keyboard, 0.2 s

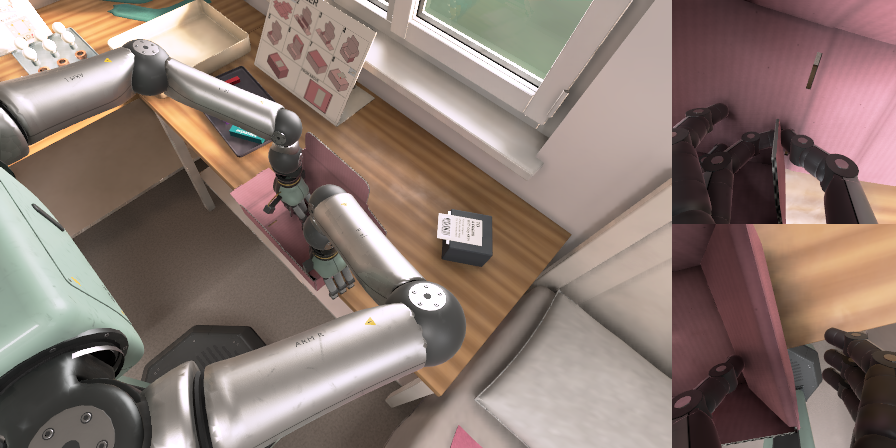R 7 869 344, 6 100 2, 56 -2 -83, 80, tips 0 -50 145, 23 48 146, 0 48 147, -23 47 147. L -95 896 545, 0 100 1, -79 -1 61, 0, tips 0 4 143, 23 -61 146, 0 -11 142, -23 -65 146. Base. Camera 1696, 3 87 49, 100 -3 0

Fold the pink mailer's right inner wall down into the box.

R> d2 f7 w3 k1 q3 l1 x1
